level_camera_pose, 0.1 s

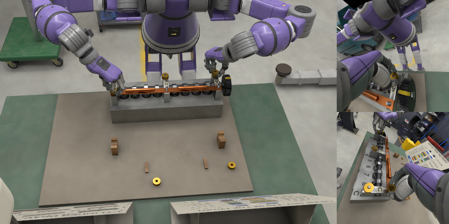R -183 842 828, -1 100 1, 93 1 -36, 19, tips 14 30 124, 24 64 125, 6 65 125, -10 40 59. L 184 845 923, -1 100 0, 63 1 -77, 18, tips 15 -31 124, 24 -64 125, 6 -64 125, -10 -40 60. Base. Camera 1001, 1 76 65, 100 -1 0
R454711457499600501593501464019t500500500i500500500m500500500r500500500 L546711481499600500563501423018t500500500i500500500m500500500r500500500 B500500500

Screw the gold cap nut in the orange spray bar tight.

R454711457500600500591500458021t500499500i500501500r500500502 L546711481500600501521501402004t501498499i500501500m500501499
